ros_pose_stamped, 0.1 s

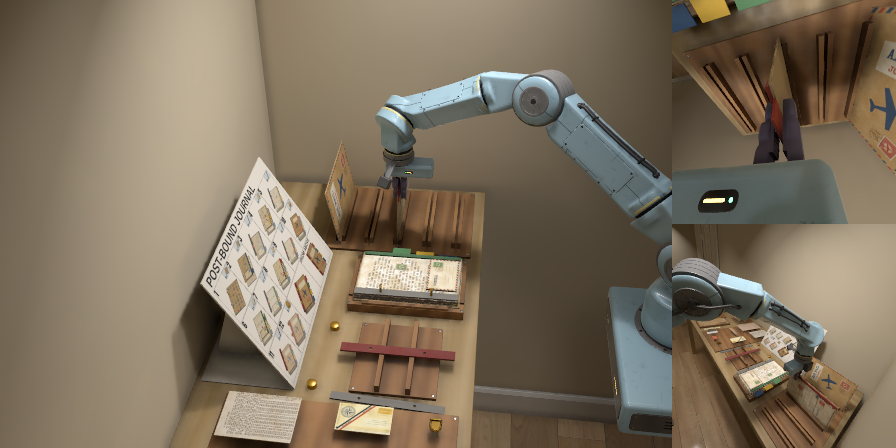R 640 -299 132, 0 1 -100, 100 -1 0, 5. Base. Camera 455 1249 1240, 17 -78 -61, -98 -17 -5
pose: {position: {x: 0.6402, y: -0.2994, z: 0.1324}, orientation: {x: -0.710, y: -0.704, z: -0.005, w: 0.002}}
gripper: {position: 0.0049}
base: {forward: 0.0000, left: 0.0000, turn_left: 0.000}

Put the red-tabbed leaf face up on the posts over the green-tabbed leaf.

pose: {position: {x: 0.6402, y: -0.2994, z: 0.1474}, orientation: {x: -0.710, y: -0.704, z: -0.004, w: 0.002}}
gripper: {position: 0.0000}
base: {forward: 0.0000, left: -0.0002, turn_left: 0.000}
